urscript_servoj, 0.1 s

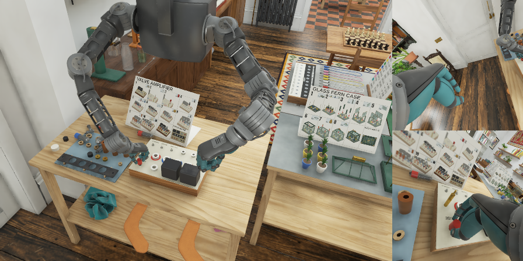R joints 68 15 -121 69 -54 58 66, 369 -48 910, -3 -2 -100, -86 51 2, 19, tips 15 27 125, 24 62 126, 6 62 126, -10 40 66. L joints 61 42 -30 61 84 -89 -54, 652 371 1289, 2 -5 -100, -49 87 -5, 4, tips 15 -33 124, 16 -61 125, 7 -43 74, -10 -40 66. Torso joints 598. Base. Camera 1247 519 1936, -74 -24 -63, -33 94 3
servoj([1.1820, 0.2626, -2.1088, 1.2021, -0.9389, 1.0114, 1.1545]) # right
rq_move(204) # right
set_thumb([0.015, 0.027, 0.125]) # right
set_index([0.024, 0.062, 0.126]) # right
set_middle([0.006, 0.062, 0.126]) # right
set_ring([-0.010, 0.040, 0.066]) # right
servoj([1.0701, 0.7308, -0.5198, 1.0581, 1.4658, -1.5491, -0.9500]) # left
rq_move(243) # left
set_thumb([0.015, -0.033, 0.124]) # left
set_index([0.016, -0.061, 0.125]) # left
set_middle([0.007, -0.043, 0.074]) # left
set_ring([-0.010, -0.040, 0.066]) # left
set_torso([0.598])
set_base([0.000, 0.000, 0.0000])

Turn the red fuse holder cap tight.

rq_move(245) # right
set_thumb([0.016, 0.037, 0.122]) # right
set_index([0.023, 0.058, 0.124]) # right
set_middle([0.006, 0.058, 0.124]) # right
rq_move(242) # left
set_index([0.015, -0.060, 0.125]) # left
set_base([0.000, 0.000, 0.0002])
